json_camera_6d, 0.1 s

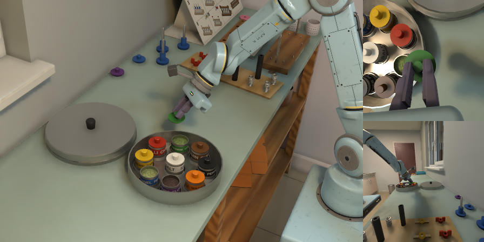R -11 -30 1409, -64 73 25, -36 -57 74, 14. Camera 920, 5 -80 -59
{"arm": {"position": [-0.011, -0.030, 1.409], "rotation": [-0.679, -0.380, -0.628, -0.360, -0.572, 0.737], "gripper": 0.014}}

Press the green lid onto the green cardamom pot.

{"arm": {"position": [-0.003, 0.002, 1.384], "rotation": [-0.654, -0.341, -0.675, -0.442, -0.551, 0.708], "gripper": 0.000}}
